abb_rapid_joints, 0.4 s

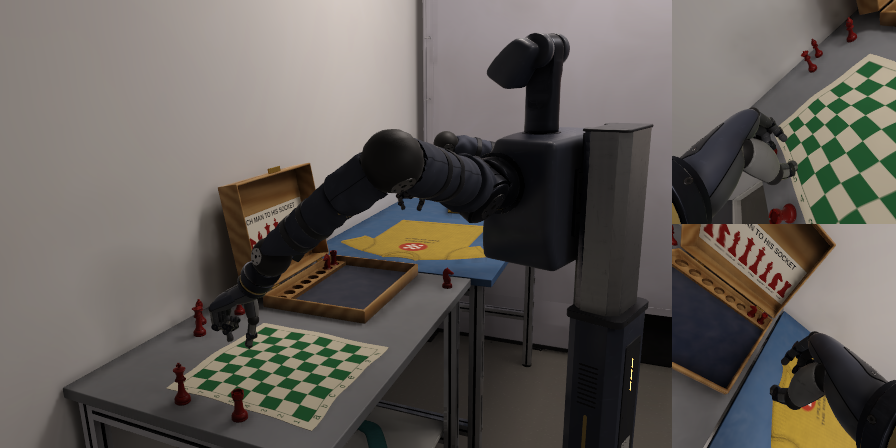R joints 72 52 -63 110 62 -74 36, 565 -190 209, 1 1 -100, 95 32 1, 22, tips 15 21 124, 15 73 125, 6 43 74, -10 40 66, -21 39 59. L joints 33 114 -70 106 86 -15 21, 370 601 109, 4 1 -100, -97 -25 -4, 20, tips 15 -22 124, 16 -71 125, 6 -43 74, -10 -40 66, -21 -39 59. Torso joints 683. Base. Camera -555 1191 608, 71 -67 -24, -69 -72 -4
T_ROB_R: MoveAbsJ [72.0,51.7,-63.3,109.9,62.0,-74.4,35.9], vmax, fine, tool0;
T_ROB_R: g_MoveTo 21.7;
T_ROB_R: Set_thumb [15.2,21.2,124.1];
T_ROB_R: Set_index [15.0,72.7,125.4];
T_ROB_R: Set_middle [6.1,43.1,73.7];
T_ROB_R: Set_ring [-10.1,40.4,66.2];
T_ROB_R: Set_little [-21.2,39.4,59.3];
T_ROB_L: MoveAbsJ [33.3,113.7,-69.9,106.2,86.4,-14.5,20.9], vmax, fine, tool0;
T_ROB_L: g_MoveTo 20.3;
T_ROB_L: Set_thumb [14.5,-22.0,124.4];
T_ROB_L: Set_index [15.5,-71.2,125.2];
T_ROB_L: Set_middle [6.3,-43.4,74.1];
T_ROB_L: Set_ring [-10.0,-40.1,65.9];
T_ROB_L: Set_little [-21.1,-39.3,59.4];
Set_torso [682.7];
Set_base [0.0,0.0,0.0];

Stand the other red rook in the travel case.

T_ROB_R: MoveAbsJ [71.6,58.1,-60.7,113.1,67.3,-74.4,31.9], vmax, fine, tool0;
T_ROB_R: Set_thumb [15.3,21.2,124.2];
T_ROB_R: Set_index [14.7,71.5,125.3];
T_ROB_R: Set_middle [5.7,43.6,73.8];
T_ROB_R: Set_ring [-10.2,40.4,66.4];
T_ROB_R: Set_little [-20.9,39.5,59.3];
T_ROB_L: MoveAbsJ [52.3,119.5,-89.7,101.5,113.4,-15.1,-12.6], vmax, fine, tool0;
T_ROB_L: g_MoveTo 20.5;
T_ROB_L: Set_thumb [14.3,-21.9,124.4];
T_ROB_L: Set_index [15.4,-71.5,125.3];
T_ROB_L: Set_middle [6.3,-43.4,74.5];
T_ROB_L: Set_ring [-10.2,-40.1,66.4];
T_ROB_L: Set_little [-21.5,-39.3,59.2];
